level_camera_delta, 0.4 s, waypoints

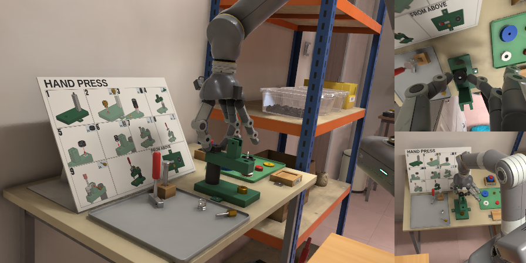R 68 213 893, 0 100 0, 79 0 61, 33, tips 0 -30 176, 30 108 170, 0 26 178, -30 114 166. Camera 343, 2 21 98, 100 -9 0

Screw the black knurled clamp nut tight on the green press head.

R499500500500407500493t500505500i500517487m500496500r500511491
